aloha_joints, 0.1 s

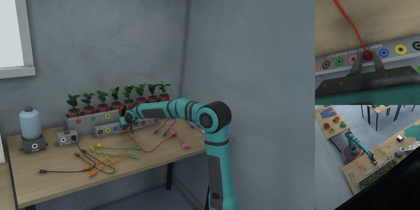R joints -4 10 103 -19 29 28, 870 23 55, 63 -11 -77, 18 98 0, 29. Camera -440 917 910, 68 -61 -40, -65 -76 5
[-0.072, 0.166, 1.800, -0.329, 0.512, 0.484, 0.27]

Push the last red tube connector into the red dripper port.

[-0.074, 0.098, 1.826, -0.413, 0.576, 0.621, 0.27]
